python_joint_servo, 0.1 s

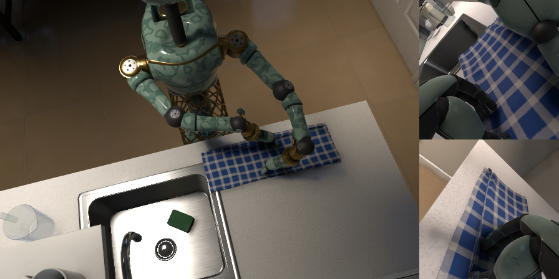R joints 76 -23 85 53 74 47 -171, 361 219 928, -1 -1 -100, 34 94 -2, 32, tips 13 17 105, 18 61 105, 3 62 105. L joints 68 35 120 42 -78 -85 -87, 468 218 928, 0 1 -100, -4 100 1, 32, tips 13 -17 104, 18 -61 105, 4 -62 105. Torso joints 749. Camera 874 36 2182, -42 -1 -91, 21 97 -11
right.servo_j([1.334, -0.398, 1.489, 0.926, 1.293, 0.821, -2.982])
right.gripper.move(0.032)
right.move_thumb(0.013, 0.017, 0.105)
right.move_index(0.018, 0.061, 0.105)
right.move_middle(0.003, 0.062, 0.105)
left.servo_j([1.195, 0.610, 2.098, 0.740, -1.366, -1.491, -1.517])
left.gripper.move(0.032)
left.move_thumb(0.013, -0.017, 0.104)
left.move_index(0.018, -0.061, 0.105)
left.move_middle(0.004, -0.062, 0.105)
torso.move(0.749)

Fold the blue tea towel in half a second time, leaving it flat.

right.servo_j([1.315, -0.403, 1.475, 0.909, 1.287, 0.801, -2.989])
right.move_index(0.018, 0.062, 0.105)
left.servo_j([1.187, 0.591, 2.090, 0.694, -1.364, -1.479, -1.552])
